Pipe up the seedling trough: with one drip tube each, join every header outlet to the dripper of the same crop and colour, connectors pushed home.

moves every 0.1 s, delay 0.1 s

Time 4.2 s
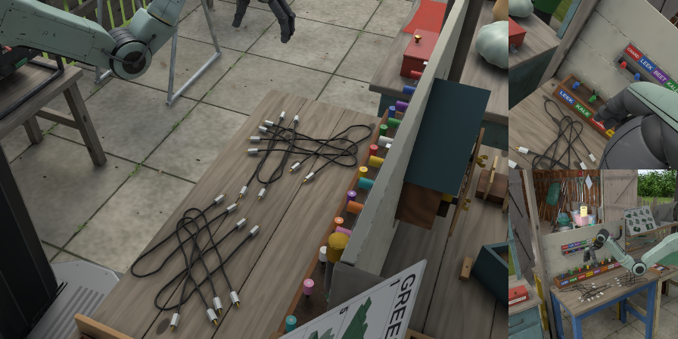C544 R511665557500600500593500464115t519487648i527625649m505626650r484626645e430668530

hold
Rm500498500
Ri497500500m500477498r500488501
Ri495500500m501448482r500451492
Ri493500499m502436455r502430465
Rm502454450r503441438
Rm502480465r504473445
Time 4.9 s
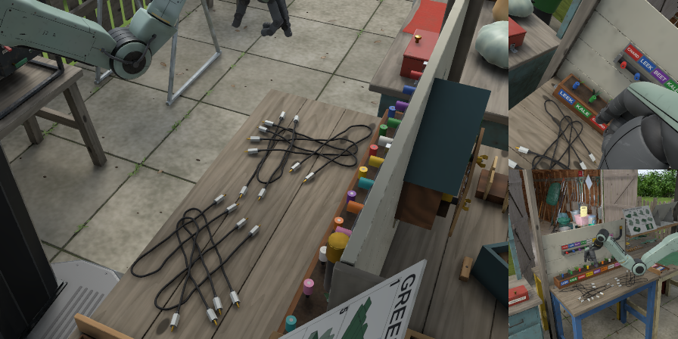C544 R511665557500600500593500464083t519487647i520622650m507557609r486554610e430668530

Rm501496486
Rm500498492r500500491
Ri500501500m500500494
R499503494499498501500t500503501i500497500
R498509485498495502500t500507501i500494500
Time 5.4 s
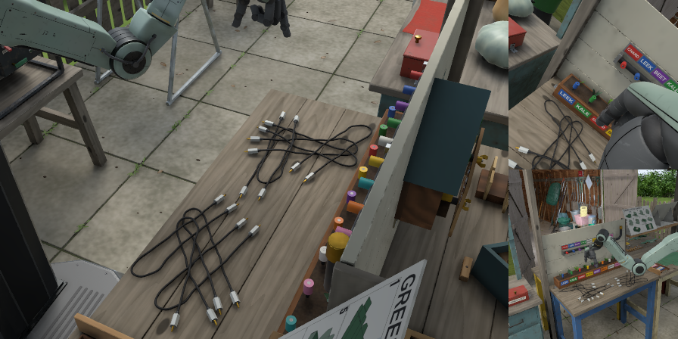C544 R511665556499600499594500465080t520487648i520620650m508553590r487548580e430669529

R496516474497492503500t500510501i500491500
R495520464496488504500t500511500i500490500
R493525456495484505500t500510500i500490500
R490528450493482506500t500510500i500490498
R488529447493481506500t500510500i500490492
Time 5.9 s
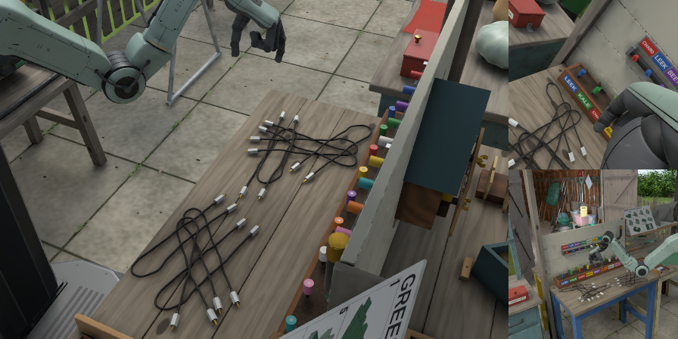C544 R507677534493599489599506490055t520504649i520604650m508553590r487548580e427680515

R487528447493481506500t500510495i501490486
R486527446493482506500t501511488i502491483
R486526446494483505500t501510484i502491488
R485526445494484505500t501506487i501496495
R484525445494484504500t501506491i500496499
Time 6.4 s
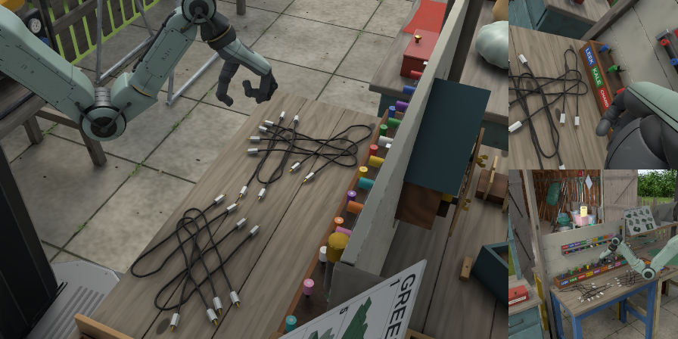C544 R499692503490596474596517523031t521520633i522588630m508553590r487548580e417692496

R483524445494485504500t501505495i500496500
R482524445494486503500
R482523446495486502500t500502499
R481522446495486502500t500502500
R483519450495488501500t500503500
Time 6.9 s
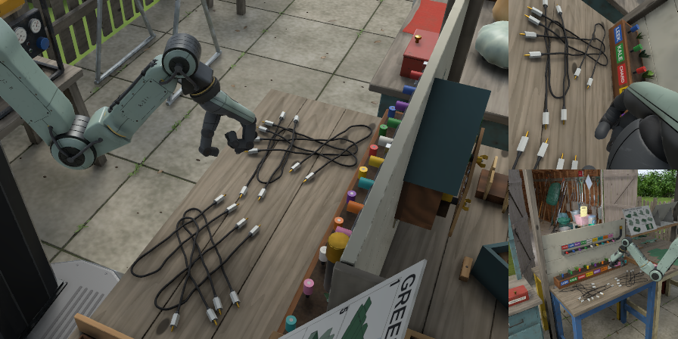C544 R489705472495592462585524547023t522526628i522584630m508553590r487548580e404699482

R484517456495491500500i500497499m500500499r500500499
R487513465496493499500i500499500m500499500r499500500
R490509475497495500500i500501500r499500500
R495505485498497500500m500500501r500500501
R498503494i500501500
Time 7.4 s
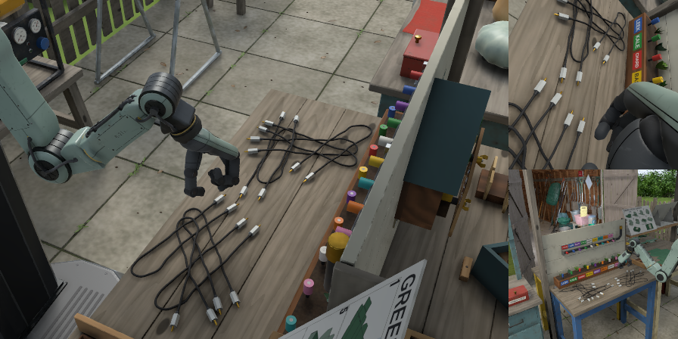C544 R483712455501590457578526556021t522528628i523584630m508552590r486548580e396702477

hold
hold
hold
B500500502
B500500506
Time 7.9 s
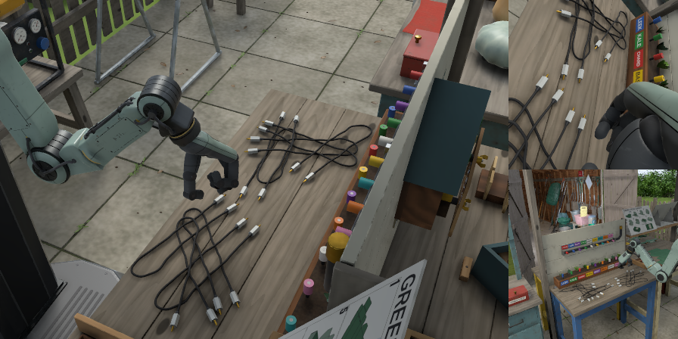C544 R483712455501590456578527556021t522528628i523584630m508552590r487548580e396702477

B500500512
B500500518
B500500524
R500499501 B500500530
B500500535
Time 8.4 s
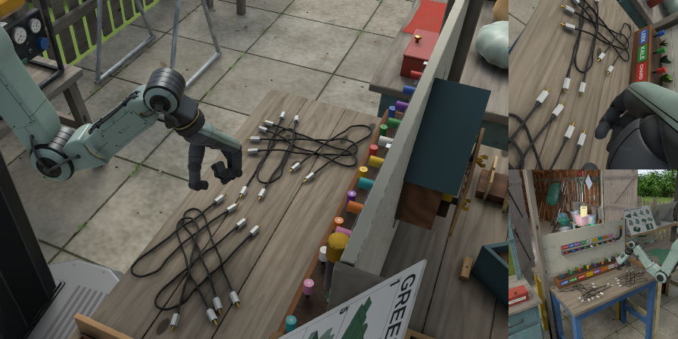C544 R486712466504590456574527562021t522528628i523584630m508552590r487548580e397702481

B500500540
B500500545
R500500501 B500500549
B500500553
B500500556
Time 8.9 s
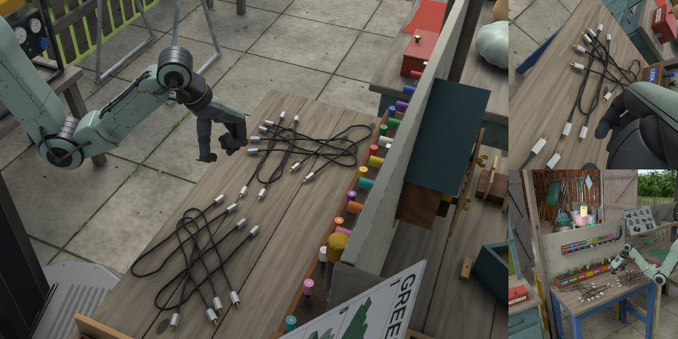C544 R488712492512590458562527574021t522528628i523584630m508552590r487548580e398702490

B500500559
B500500562
B500500565
B500500566
B500500567
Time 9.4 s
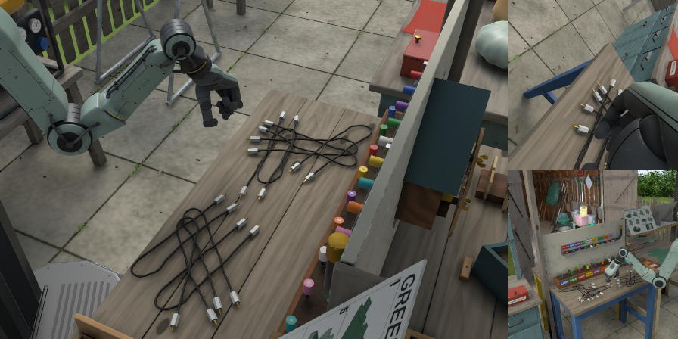C544 R484712527521590462542527587021t522528628i523584630m508552590r487548580e397702504

R500500500 B500500568
B500500568
B500500568
B500500567
B500500565
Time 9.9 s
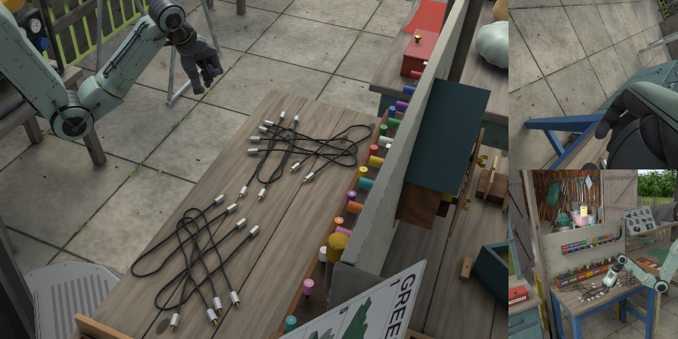C544 R470712562531590469518527595021t522528628i523584630m508552590r487548580e392702517

R500500500 B500500563
B500500561
B500500558
B500500554
B500500551
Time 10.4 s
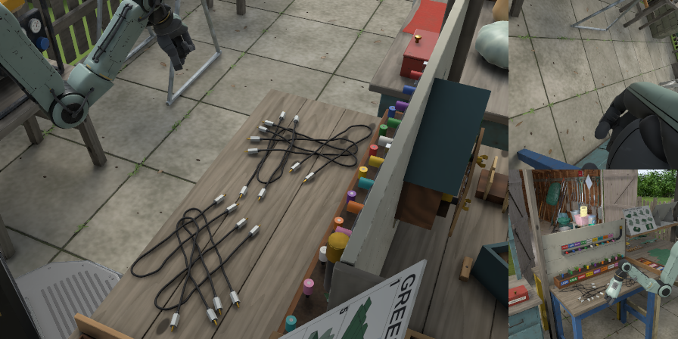C544 R451712589537590477496527596021t522528628i523584630m508552590r487548580e385702528

B500500547
B500500542
B500500536
R501500499 B500500531
B500500526
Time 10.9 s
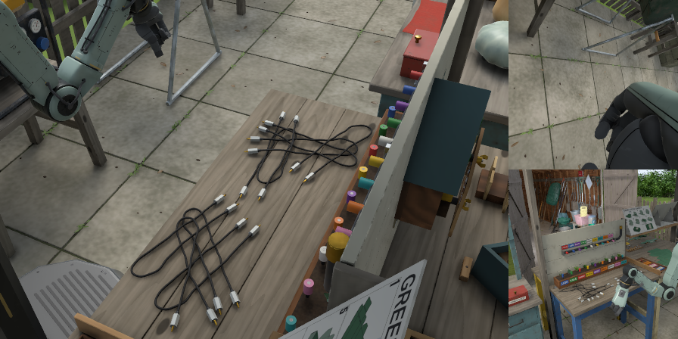C544 R435712605540590483481527594021t522528628i523584630m508552590r487548580e380702534

B500500521
B500500515
B500500509
B501500502
R501500499 B504500494
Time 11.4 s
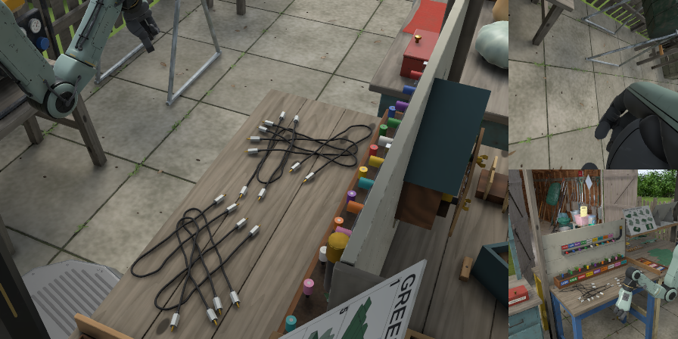C544 R429712609541590485476527593021t522528628i523584630m508552590r487548580e378702536

B509500483
B515500472
B521499463
B526499455
R502501500 B530499449
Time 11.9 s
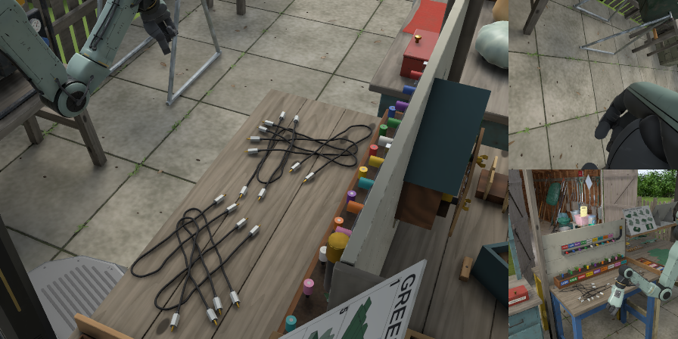C544 R449712605539590480487527595021t522528628i523584630m508552590r487548580e389702538

B533498443
R501500499 B535498439
B536498439
B535498440
B534498441
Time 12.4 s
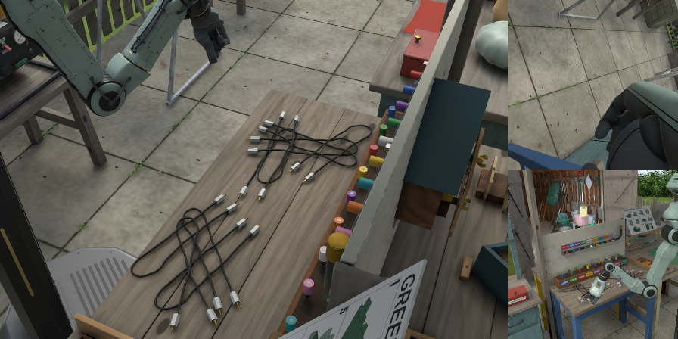C544 R487712590533590472509527596021t522528628i523584630m508552590r487548580e413702539

B532498446
B528498452
B523499461
B519499470
R498499501 B513499478
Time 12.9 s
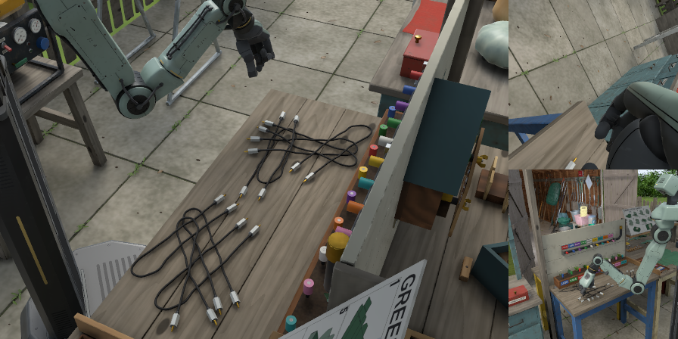C544 R512712574528590466525527593021t522528628i523584630m508552590r487548580e430702536

B507500488
R498499501
hold
hold
hold
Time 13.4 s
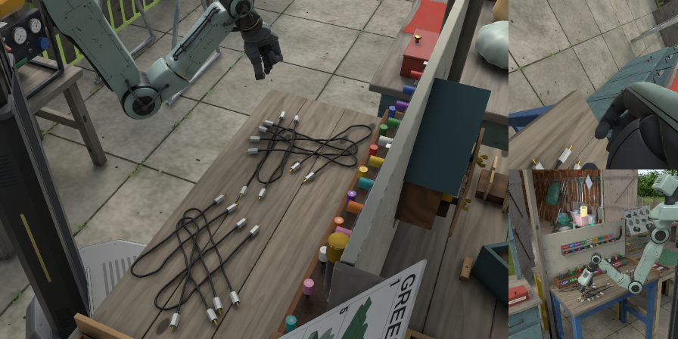C544 R514712572527590466527527592021t522528628i523584630m508552590r487548580e432702536

hold
R502489499501501502500t500498500i499502500
R504480497504503504500t500496500i499504500
R509486492510507510500
R514498486514510517500i500502500
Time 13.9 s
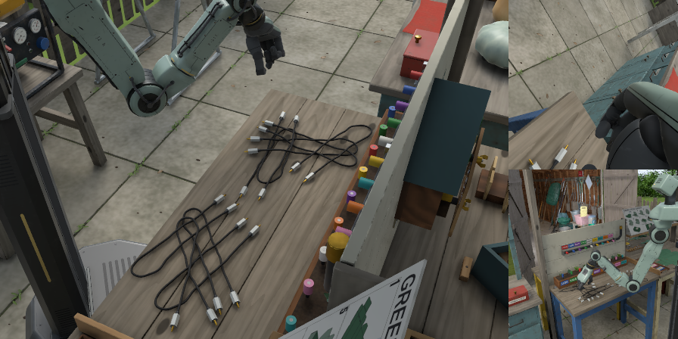C544 R516707571518594471530522593026t522525628i522588630m508552590r487548580e439700536

R518503480518507519500
R519503475521503518500
R512502470522497514500
R501501464524492507500
R494502461526491503500
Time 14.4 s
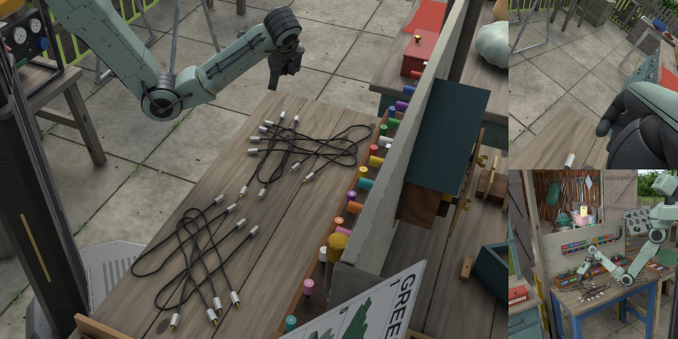C544 R522708558490599510527493596027t522525628i522588630m508552590r487548580e449696522

R489503461528495505500
R487504460530500508500
R488506456530507512500
R490509452529512515500
R492513448526515517500
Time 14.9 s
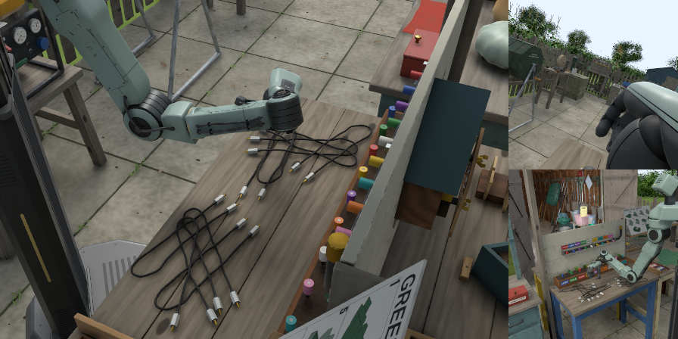C544 R515710536478575562538448576027t522525628i522588630m508552590r487548580e442698506

R494517446523516519500
R497523447519516519500
R499528450514516517500
R506532461504509511500
R514535474492500505500
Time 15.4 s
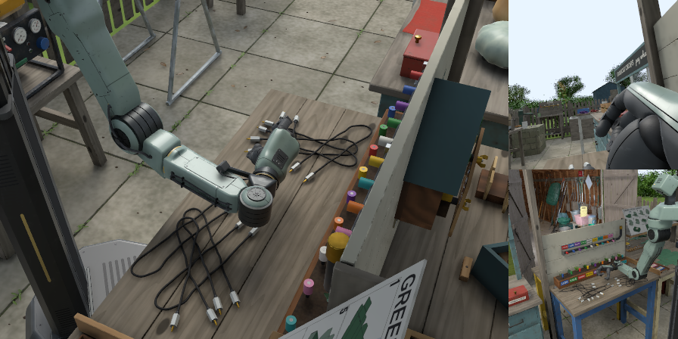C544 R515721509482545588571445543027t522525628i522588630m508552590r487548580e440696494

R520533486484493499500
R523525497478485493500
R523516504475479489500
R522509507476477486500
R522504507478475485500
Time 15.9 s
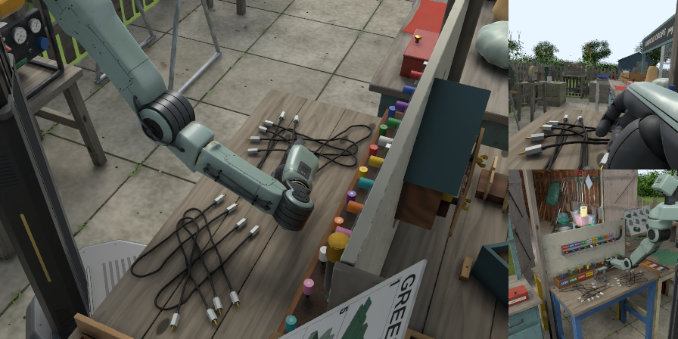C544 R526735506470576558546459579027t522525628i522588630m508552590r487548580e462679487

R523499507479474485500
R523495507481474485500
R523492507483473485500
R521492506484475485500
R516497505487480485500
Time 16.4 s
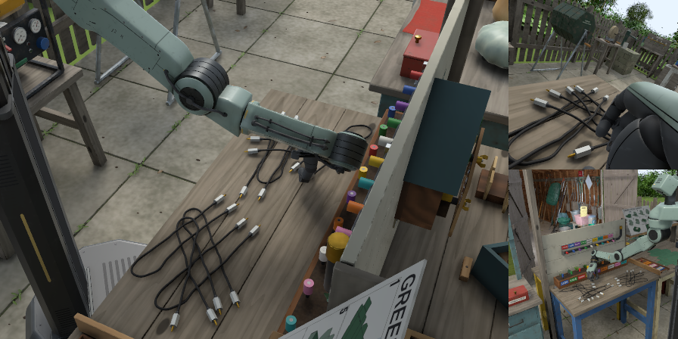C544 R539734507478597513491485599027t522525628i522588630m508552590r487548580e479666496

R509503504490487487500
R503506502494494490500
R498505501497498493500
R498503501
hold
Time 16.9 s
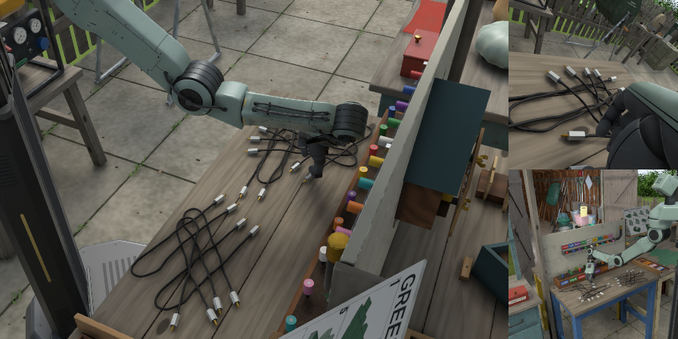C544 R541736508493600500477499597027t522525628i522588630m508552590r487548580e474674502

hold
R506508500t500501500i500499500
R512515500500501501500t500504500i500496500
R512516501t500505500i500495500
R509515501i500495500
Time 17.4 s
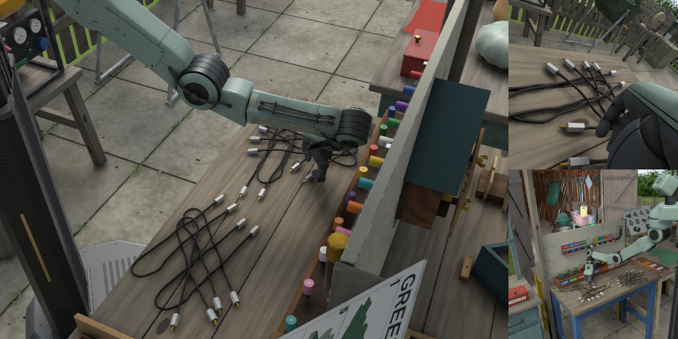C544 R545741508492600500478498598022t522528628i522585630m508552590r487548580e480666501

R505512500t500503500i500495500
R501508499i500495500
R500505499t500502500i500495500
Rt500502500i500495500
R501501500t500503500i500495500
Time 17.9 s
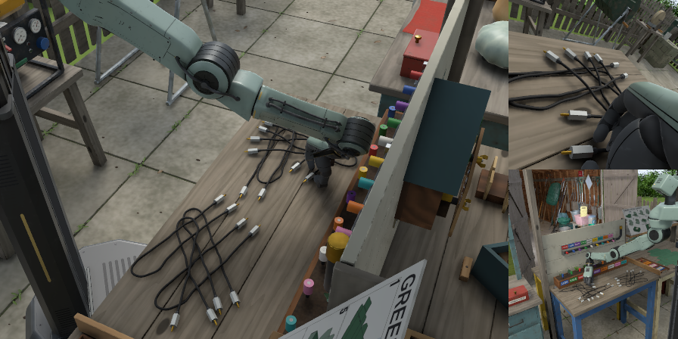C544 R546745508492600500478498598014t522532629i523577631m508552590r487548580e484661500

Rt500504500i501495500
Rt500504500i501495500
Rt500504500i501495500
Rt500503500i500495500
Rt500503500i500495500
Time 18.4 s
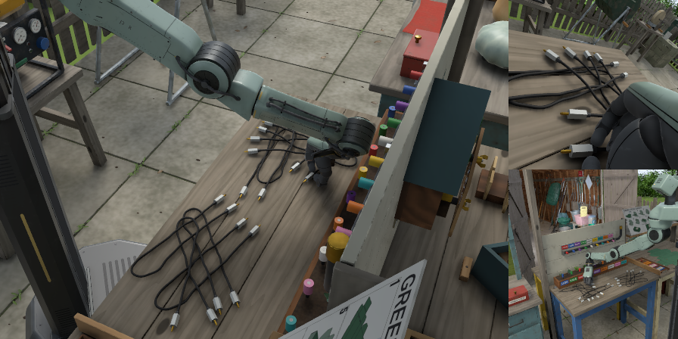C544 R546746508492600500478498598005t522537629i524570631m508552590r487548580e484661500

Rt500503500i500495500
Rt500503500i501495500
Rt500501500i500499500
Rt501510495i502491494m500500498r500500498
Rt503521488i504482487m500499496r500500496
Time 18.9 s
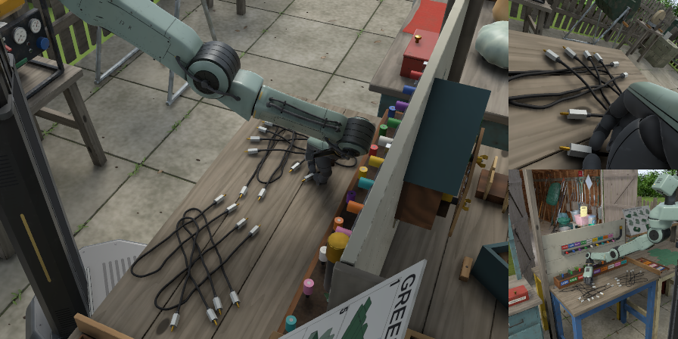C544 R546746508492600500478498598000t522540629i525565630m508552590r487548580e484661500

Rt504528482i506476481
Rt504527484i505476483m500500496r500500496
R500499500m500500496r500500497
R500497500m500500496r500500497
R500494500t505528481i506474480m500500496r500501497
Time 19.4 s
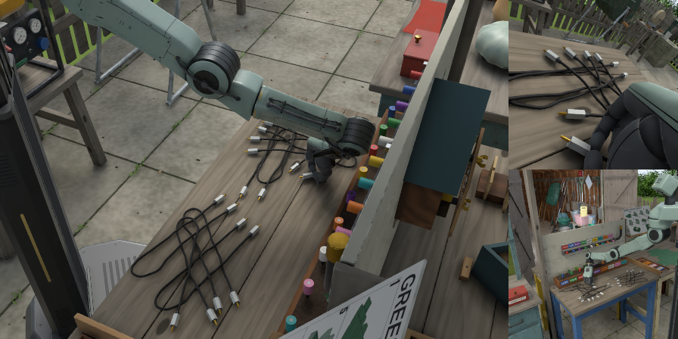C544 R546745508492600500478498598000t522544628i526562630m508552583r487548574e484661500

R500490500t505529481m500500496r500501497
R500487500
R499491500t505530480i506473478m500500497r500501497
hold
Rm500501498r500501497
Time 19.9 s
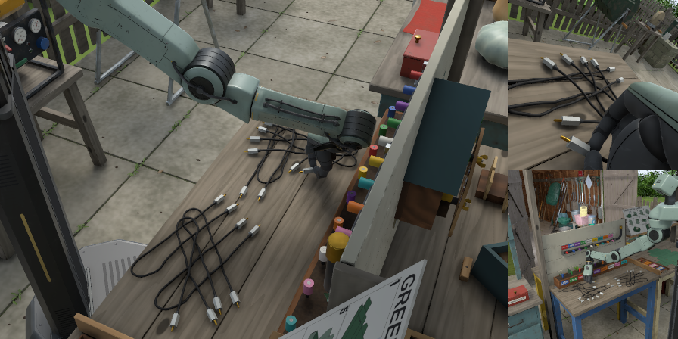C544 R546741508492600500478498598000t522544629i525562631m508552578r486550569e481665501

hold
Rm500502498r500501499
hold
hold
R501495501
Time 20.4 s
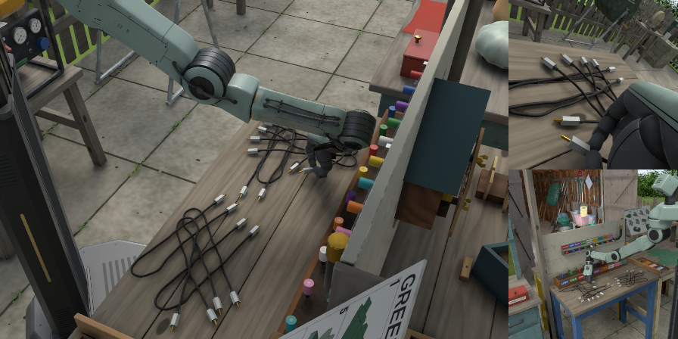C544 R546741508492600500478498598000t522544629i525562631m508554576r486551568e481665501

R502491501500501499500
R501491501500502498500
R500494501500502497500
R501498502500503496500
R501502503501504494500
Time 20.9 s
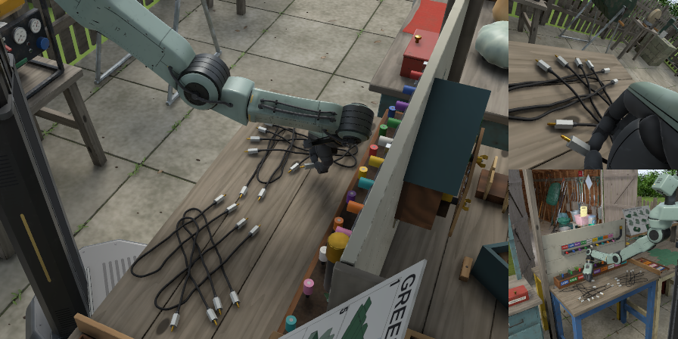C544 R547737509497600500482499598000t522544629i525562631m508554576r486551568e477671502

R500504504501505493500
R499505505500506492500
R498506506500507490500
R497507506501507489500
R495504506501507489500
